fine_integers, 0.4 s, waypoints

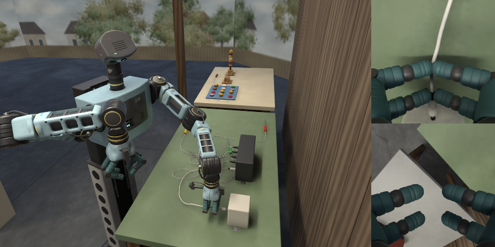R 371 -299 315, 0 0 -100, 41 91 -1, 18, tips 19 -17 109, 19 17 109, -19 17 109, -19 -17 109. L 539 -34 24, 3 1 -100, -30 95 0, 0, tips 19 6 109, 19 -7 110, -19 -9 108, -19 8 108. Base. Camera 935 -742 853, -52 72 -47, 83 56 -5
37130,-29908,31466,-6616,-30702,81,1780,1857,-1705,10938,1857,1696,10933,-1857,1732,10892,-1857,-1742,10895,53871,-3356,2441,-4762,30769,118,0,1857,550,10934,1857,-715,10955,-1857,-932,10786,-1857,812,10791,0,0,0

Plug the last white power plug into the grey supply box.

37126,-29903,31469,-6617,-30703,86,1790,1857,-1688,10943,1857,1693,10938,-1857,1734,10911,-1857,-1782,10912,54943,-3005,2437,-4742,30745,116,0,1857,38,10566,1857,34,10461,-1857,-449,10489,-1857,340,10489,15,3,-2
